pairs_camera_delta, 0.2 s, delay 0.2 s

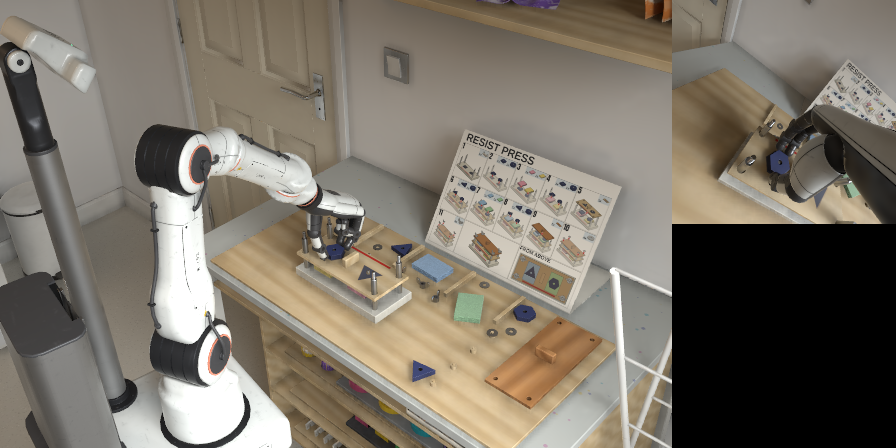R -5 53 1864, 6 83 56, 72 -42 55, 42, tips 21 35 176, 34 98 178, 9 98 178, -14 61 79, -31 59 72. Base. Camera 1185, -5 -83 -56

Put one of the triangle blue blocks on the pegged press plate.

position x=+1 y=-16 z=-13 rotation rx=+0.0 ry=+1.2 rz=+0.8 grip=+6 thumb thumb_x=+0 thumb_y=-3 thumb_z=+0 index index_x=+0 index_y=+3 index_z=+0 middle middle_x=+0 middle_y=+3 middle_z=+0 ring ring_x=+0 ring_y=-2 ring_z=+6 little little_x=+1 little_y=-2 little_z=+5 | base forward=+0 left=+0 turn_left=+0.0
